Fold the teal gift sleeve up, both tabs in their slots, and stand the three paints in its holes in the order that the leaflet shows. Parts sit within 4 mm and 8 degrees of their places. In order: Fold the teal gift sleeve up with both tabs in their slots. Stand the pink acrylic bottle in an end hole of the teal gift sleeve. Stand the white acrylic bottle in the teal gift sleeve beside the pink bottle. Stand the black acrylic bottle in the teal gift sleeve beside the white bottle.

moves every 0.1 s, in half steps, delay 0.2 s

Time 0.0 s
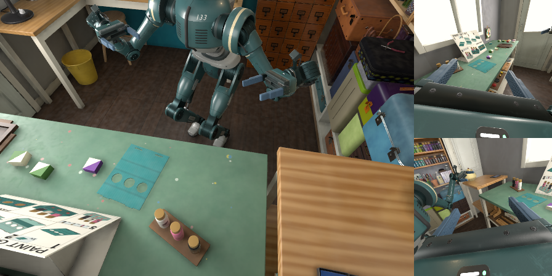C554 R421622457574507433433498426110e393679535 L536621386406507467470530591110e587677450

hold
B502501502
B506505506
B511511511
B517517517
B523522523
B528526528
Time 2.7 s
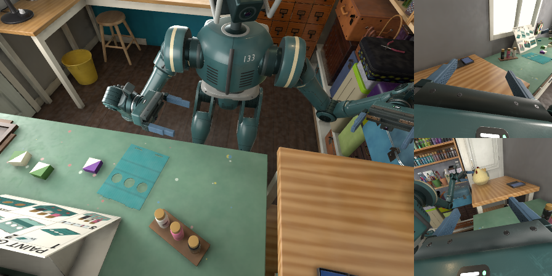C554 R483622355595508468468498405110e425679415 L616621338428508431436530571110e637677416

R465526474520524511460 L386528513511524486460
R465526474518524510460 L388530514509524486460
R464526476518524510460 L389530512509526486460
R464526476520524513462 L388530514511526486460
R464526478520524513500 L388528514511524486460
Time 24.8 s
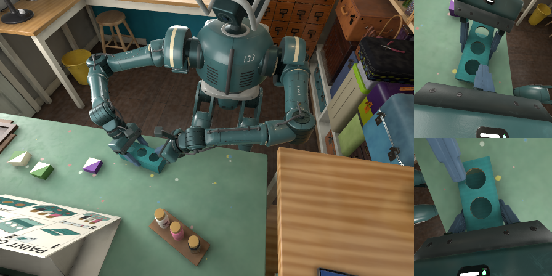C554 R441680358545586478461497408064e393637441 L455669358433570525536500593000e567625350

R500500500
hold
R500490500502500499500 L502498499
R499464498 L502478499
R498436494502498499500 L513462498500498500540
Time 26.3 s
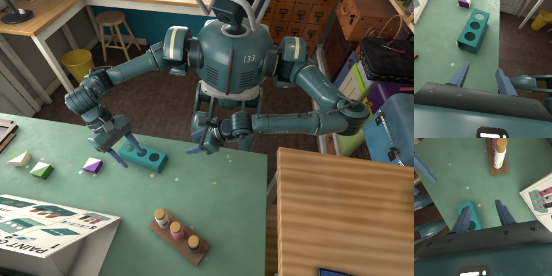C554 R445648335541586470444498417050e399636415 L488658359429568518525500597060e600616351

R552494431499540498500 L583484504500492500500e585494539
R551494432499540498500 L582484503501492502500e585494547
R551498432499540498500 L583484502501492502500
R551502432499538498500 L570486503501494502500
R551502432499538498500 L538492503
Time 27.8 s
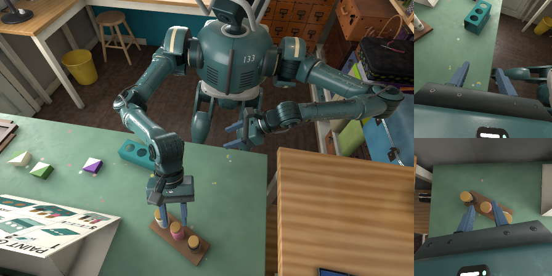C554 R479650289504585448400500494038e438629376 L517652360426567511515500599060e631616367

hold
R499498503 L498500501
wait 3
R497516495
R495530489501502502500
R495536489 L500500500
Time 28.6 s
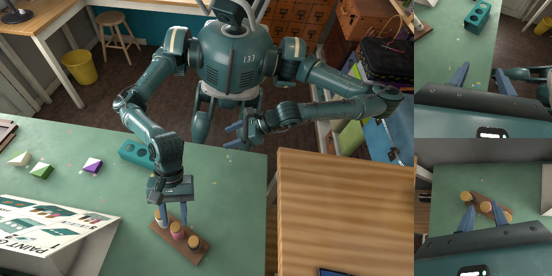C554 R479650289504585447400500493038e438630376 L517652360426567511515500599060e631616367

R500528493
R501526494
R501524494
R501516494
hold
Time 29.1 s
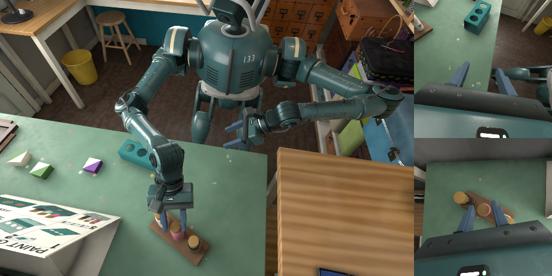C554 R478658287503585448400499494038e438633376 L517652360426567511515500599060e631615367

hold
R501500502
R501500502502500499482
hold
R500500500500500500500
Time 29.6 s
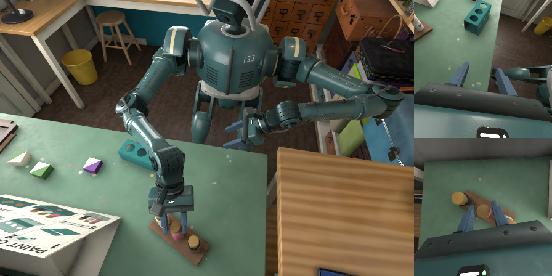C554 R479660286503585448400500494037e439633376 L517652360426567511515500599060e631615367

hold
R498494501
R498468508
R499440520500500500490
R498432547
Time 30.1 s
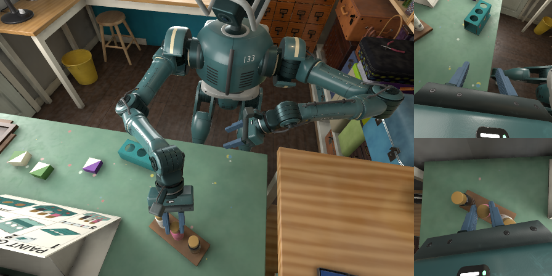C554 R478659286503586448400500494027e439633376 L517652360426567511515500599060e631615367

R494444574
R486458589500504500500
R479468594500508500500
R469480593502512499500
R459490593502516499500
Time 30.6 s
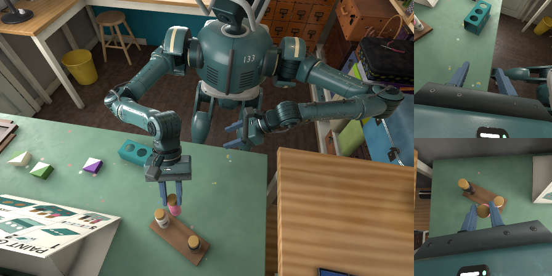C554 R476645303502585448400500496027e430629380 L517652360426567511515500599060e631616367

R451498591502518499500
R449500592501518502500e443498551
R450502587501518502500e443488555
R452506583502516499500e443486562
R456510578502512499500e447484565
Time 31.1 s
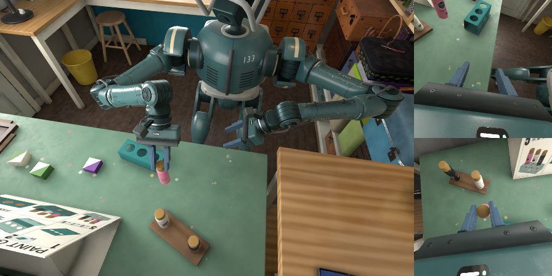C554 R465642327494585448401499510027e415630392 L517652360426567511515500599060e631616367

R458512577503508501500e451486567
R460512573501506502500e458490567
R464510565500506500500
R478508542
R491504516
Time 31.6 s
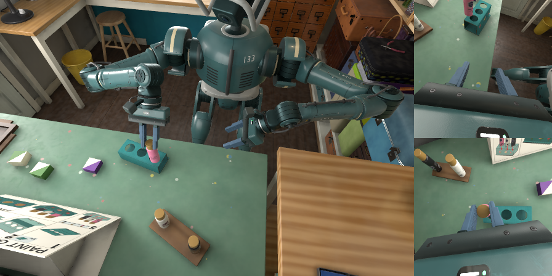C554 R454645347489585448402499519027e402627409 L517652360426567511515500599060e631616367

hold
hold
R501512497502500499500
R499526496503500501500
R498536497503500501500
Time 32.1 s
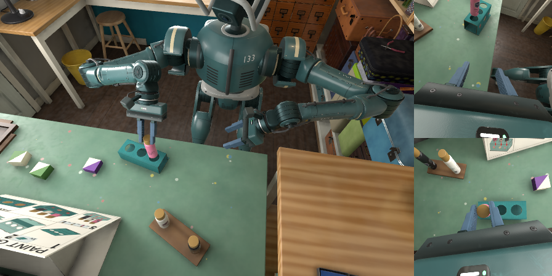C554 R452645351489585449402500520027e399627414 L517652360426567511515500599060e631615367

R500540500
R500548500
R499554498
R499542498
R500524500
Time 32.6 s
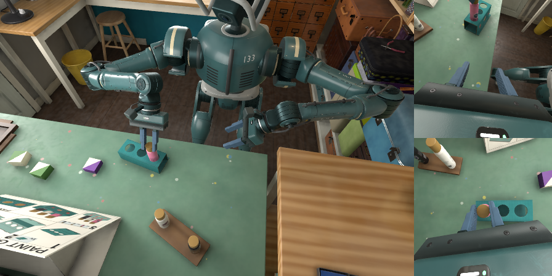C554 R452656350489586450402499520027e398631416 L517652360426567511515500599060e631615367

R500510500
hold
hold
R500500500500500500515
R500500500500500500511
hold
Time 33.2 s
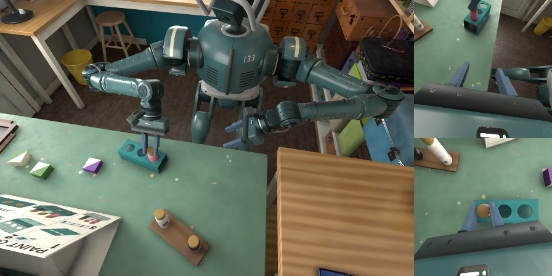C554 R452661350489586450402500520027e398633418 L517652360426567511515500599060e631615367

hold
R501482502
R503448505
R509432484500498500500
R517444447502494499500
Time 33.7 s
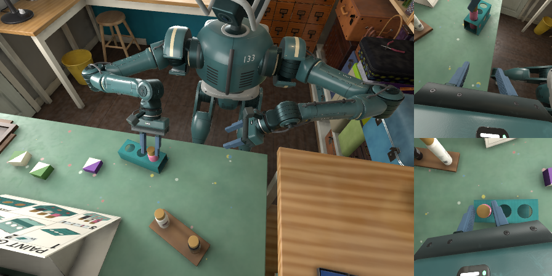C554 R452660350489586450402500520038e398633418 L517652360426567511515500599060e631615367

R522468415502492499500
R525484401500490500500
R527490397500490500500
R527494397500490500500e546490440
R528498394500490500500
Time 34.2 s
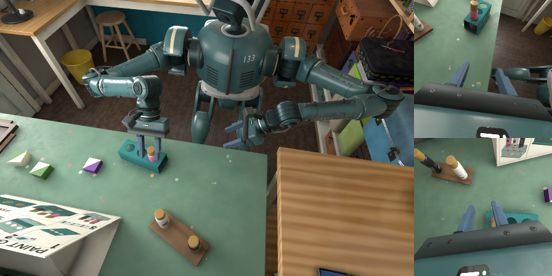C554 R456648338492586450401500516038e405629404 L517652360426567511515500599060e631615367

R526504396500490500500
R528512394500490500500
R526516396497490499500
R518516420497492499500
R509510460
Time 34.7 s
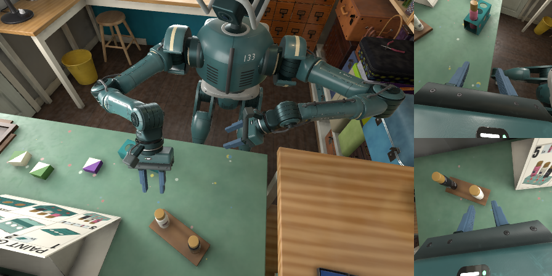C554 R464648308497587452400500506038e419627387 L517652360426567511515500599060e631615367

hold
hold
hold
R499516496
R502530492498498501500
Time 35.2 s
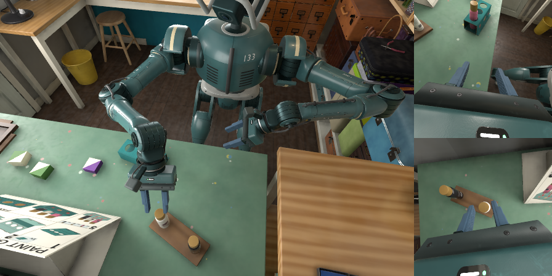C554 R466650297499587451400500502038e426627383 L517652360426567511515500599060e631615367

R502534492
R503528493
R501526494
R500526493
R499516496
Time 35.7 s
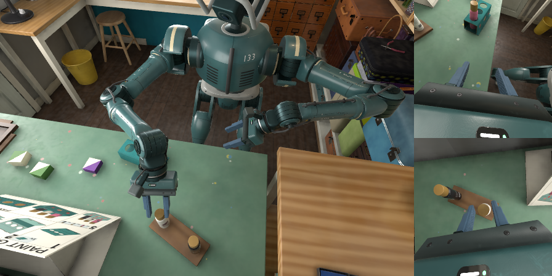C554 R466656296499587450400500501038e426630383 L517652360426567511515500599060e631615367

hold
hold
hold
R500500500500500500482
hold
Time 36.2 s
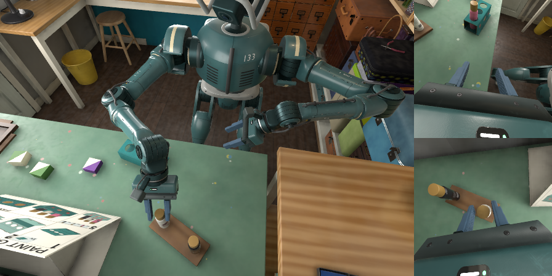C554 R466660295499587450400500501038e426631383 L517652360426567511515500599060e631615367

hold
hold
R498494501
R493466512
R486436526499500498490
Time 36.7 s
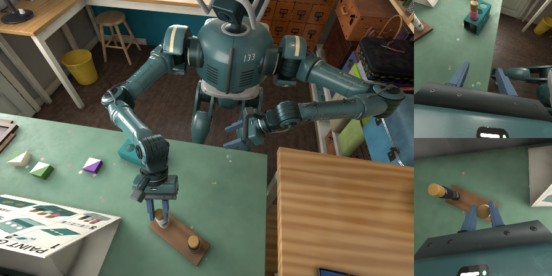C554 R466660295499587450400500501027e426631383 L517652360426567511515500599060e631615367

R474430554499502498500
R462446579500504500500
R449462592501508502500
R440474594501512502500
R433488591502518499500
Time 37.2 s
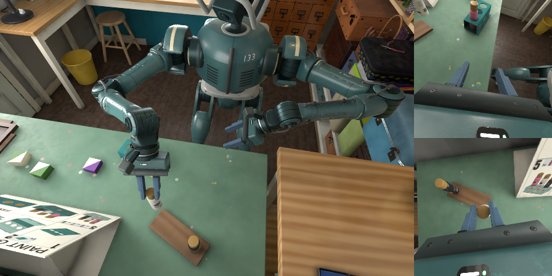C554 R460646308498586449400500503026e419627388 L517652360426567511515500599060e631615367

R428496590502524499500
R431502590502524499500
R438504590500524500500
R456510592500520500500
R478512592503514501500
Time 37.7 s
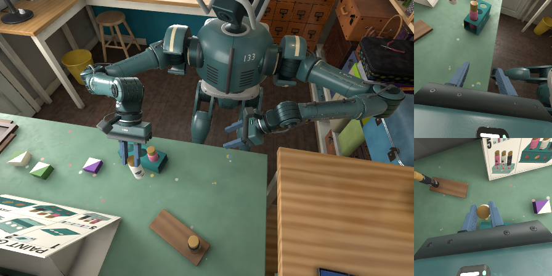C554 R443643332490586450402500521026e403627407 L517652360426567511515500599060e631615367

R496516590503510501500
R506514583502508499500
R505510554
hold
hold
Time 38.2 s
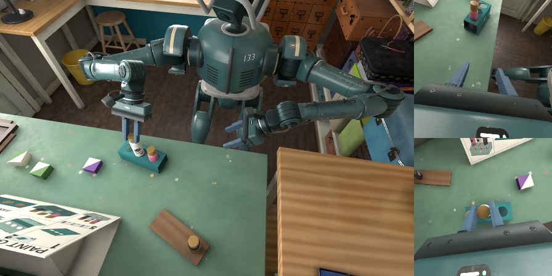C554 R439646352484586451405500531026e395627424 L517652360426567511515500599060e631615367

hold
R503510498501500502500
R505518497504500502500
R503530498
R500538500
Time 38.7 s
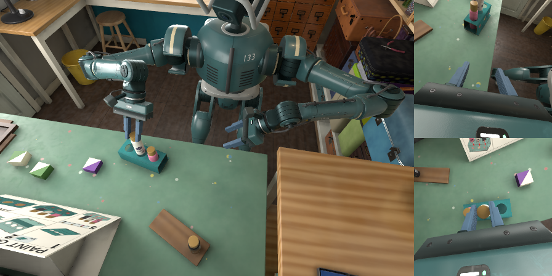C554 R440648355484587453405499531026e395627426 L517652360426567511515500599060e631615367

R500548500
R499552498
R499542498
R500524500
R500510500
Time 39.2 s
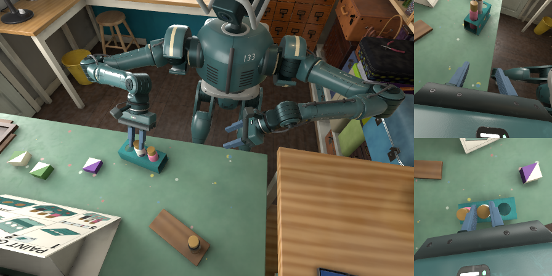C554 R440659354484587454405499532026e394630427 L517652360426567511515500599060e631615367

hold
hold
R500502500500500500514
R500502500500500500511
hold
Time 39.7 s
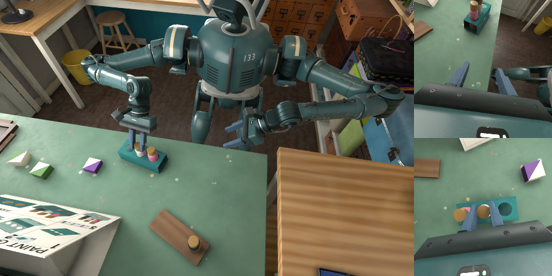C554 R440661354484587453405499531026e394631428 L517652360426567511515500599060e631615367

hold
R501480502
R503446505
R517432486498496501500e509480460
R536450454498490501500e524484428
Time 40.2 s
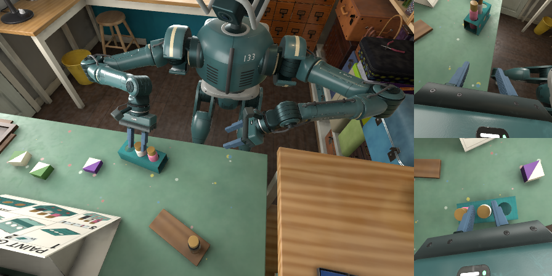C554 R440659355484587454405499532037e394631428 L517652360426567511515500599060e631615367

R553470425500486500500
R560484414497486499500
R560490411497484499500
R559490409497484499500
R561492408497484499500
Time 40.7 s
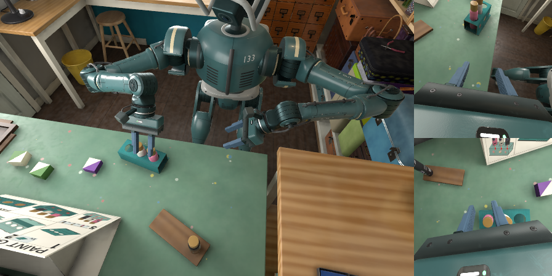C554 R452649339488586451402499522037e401628410 L517652360426567511515500599060e631615367

R564494409496484501500
R562494410496484501500
R561496408494484499500
R559500409496484498500
R559504409497484499500
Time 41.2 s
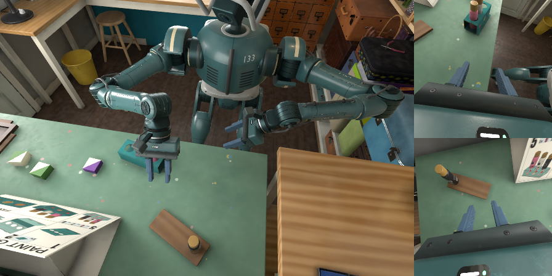C554 R468647315496586449400499508037e415627391 L517652360426567511515500599060e631615367

R559506409496484501500
R561508408496486501500
R560512411494486499500
R560514411496484498500
R547514430497488499500
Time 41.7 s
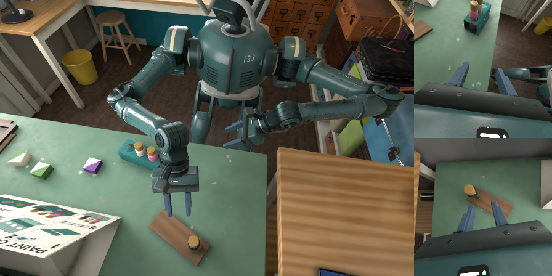C554 R483648292503585447400500494037e435625377 L517652360426567511515500599060e631615367

R523508463
hold
R496500498497500499500
hold
R499508496
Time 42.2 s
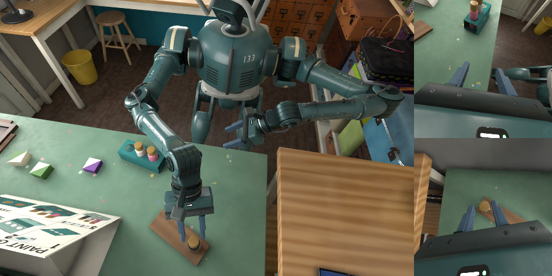C554 R491650280507584446401500487037e450623372 L517652360426567511515500599060e631615367

R498520489499500498500
R497530485
R498530489
R500526493
R501526494
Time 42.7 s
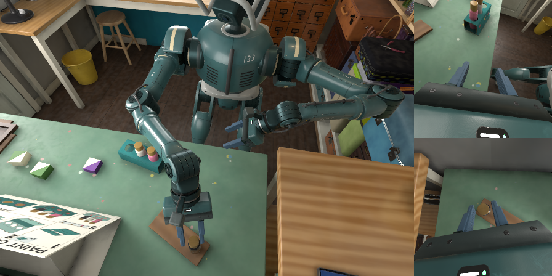C554 R491655278508584446401500487037e450625372 L517652360426567511515500599060e631615367

R501522494
hold
hold
hold
hold
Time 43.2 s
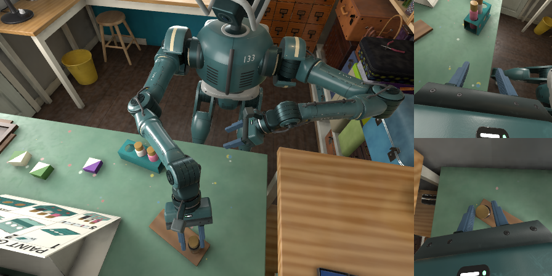C554 R491659277508583445401500487037e451628371 L517652360426567511515500599060e631615367

R500500500498500501482
hold
R500500500
hold
R498494501
R492466510
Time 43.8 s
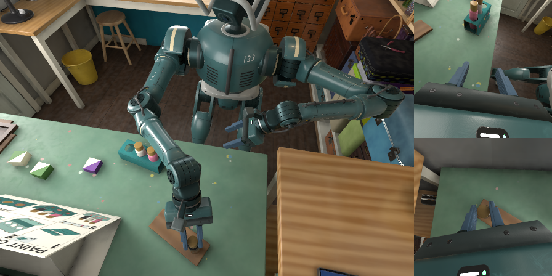C554 R491659277507583445401500487027e451628372 L517652360426567511515500599060e631615367

R481436525500500500490
R460430551
R441448574500502500500
R428466583502508499500
R422478584502512499500
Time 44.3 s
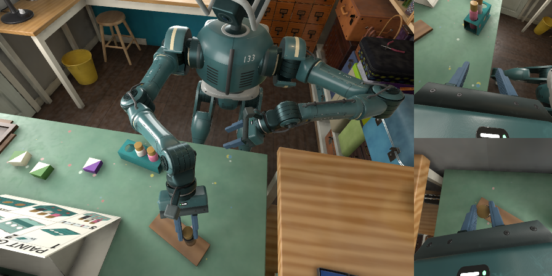C554 R487649282507583445401500487027e444624374 L517652360426567511515500599060e631615367

R418490582502516499500
R413498583502520499500
R412502581502522499500
R412504581502524499500
R411502582501524502500
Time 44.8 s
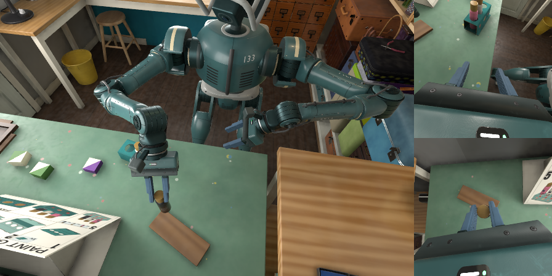C554 R466643304501583444400500499027e419626387 L517652360426567511515500599060e631615367

R412502581501524502500
R412504581502524499500
R412504581502522499500
R416504583502522499500
R426504586500522500500
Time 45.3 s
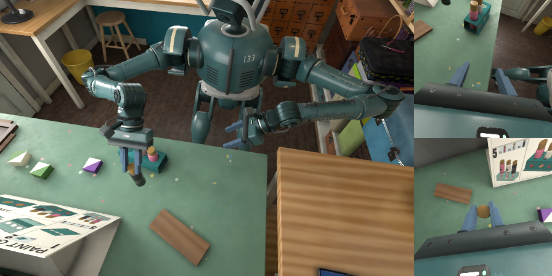C554 R444644325489583445402501520027e403628407 L517652360426567511515500599060e631615367

R446508592500520500500
R470512591501518502500
R488516590503514501500
R499516585502512499500
R501510555
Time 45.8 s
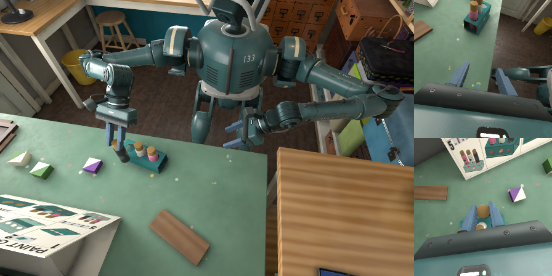C554 R427645348480582447407501537027e393627431 L517652360426567511515500599060e631615367

hold
hold
R502500499
R501500502
R503504501504500502500
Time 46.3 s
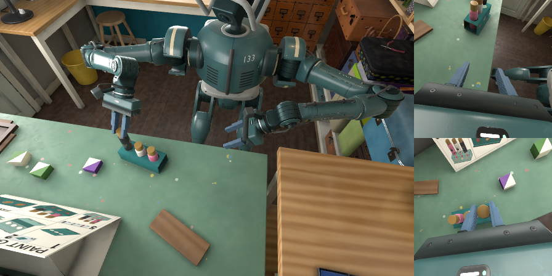C554 R427647360477583449409501542027e392625440 L517652360426567511515500599060e631615367

R502512499505500504500
R502522499504500502500
R500536500
R500548500
R499554498
